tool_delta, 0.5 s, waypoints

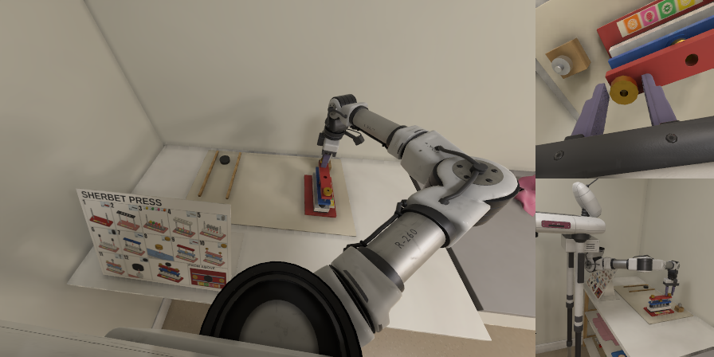R 223 514 526, 0 100 0, -28 0 -96, 39. Base. Head 7 50. Camera 1460, 0 77 64, 100 0 0

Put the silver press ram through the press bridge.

R504476476500500500500 B500500500
